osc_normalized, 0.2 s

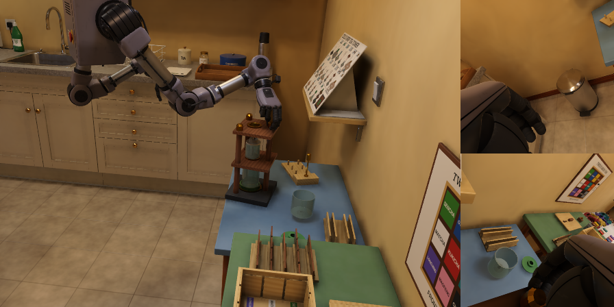R 544 -354 304, 0 0 -100, -8 -100 0, 24, tips 15 27 124, 22 66 125, 5 66 125, -12 42 56, -28 39 51. L 346 284 250, 2 5 -100, -100 2 -2, 31, tips 15 -24 125, 23 -70 125, 5 -69 125, -11 -40 66, -27 -37 59. Base. Camera -260 -1505 792, 44 80 -40, 88 -46 5

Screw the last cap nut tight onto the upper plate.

[-0.001, 0.002, -0.001, 0.001, 0.001, 0.153, 0.51, -0.006, -0.015, 0.011, -0.001, 0.007, 0.006, 0.000, 0.006, 0.006, 0.000, -0.015, 0.058, 0.001, -0.015, 0.045, 0.000, 0.000, 0.000, 0.000, 0.000, 0.000, 0.36, 0.000, 0.000, 0.000, 0.000, 0.000, 0.000, 0.000, 0.000, 0.000, 0.000, 0.000, 0.000, 0.000, 0.000, 0.000, 0.000, 0.000, 0.000]
